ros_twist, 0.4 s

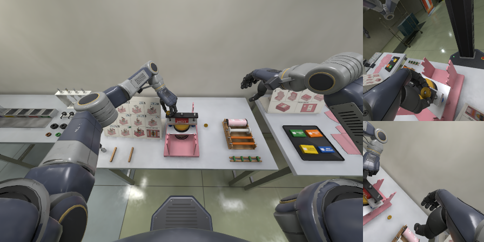R 502 -271 1195, 24 7 -97, 93 25 25, 49, tips 15 15 124, 21 79 126, 4 79 126, -12 79 122, -27 81 109. L 572 72 996, 0 1 -100, 60 80 1, 23, tips 16 -27 125, 25 -66 126, 5 -65 125, -10 -43 55, -22 -42 51. Base. Head 0 52. Camera 110 -1 1510, 61 0 -79, 0 -100 0

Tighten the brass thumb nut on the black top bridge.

right_twist: {linear: {x: 0.000, y: 0.000, z: 0.000}, angular: {x: 0.00, y: 0.00, z: 0.00}}
right_gripper: {position: 0.049}
right_thumb: {thumb_x: 0.000, thumb_y: 0.000, thumb_z: 0.000}
right_index: {index_x: 0.000, index_y: 0.000, index_z: 0.000}
right_middle: {middle_x: 0.000, middle_y: 0.000, middle_z: 0.000}
right_ring: {ring_x: 0.000, ring_y: 0.000, ring_z: 0.000}
right_little: {little_x: 0.000, little_y: 0.000, little_z: 0.000}
left_twist: {linear: {x: 0.000, y: 0.000, z: -0.001}, angular: {x: 0.01, y: 0.00, z: 0.91}}
left_gripper: {position: 0.036}
left_thumb: {thumb_x: -0.004, thumb_y: 0.018, thumb_z: 0.001}
left_index: {index_x: -0.001, index_y: -0.015, index_z: 0.001}
left_middle: {middle_x: 0.002, middle_y: -0.017, middle_z: 0.000}
left_ring: {ring_x: 0.001, ring_y: 0.002, ring_z: 0.010}
left_little: {little_x: 0.000, little_y: 0.003, little_z: 0.005}
cmd_vel: {linear: {x: 0.000, y: 0.000}, angular: {z: 0.000}}
head: {pan: 0.00, tilt: 0.00}
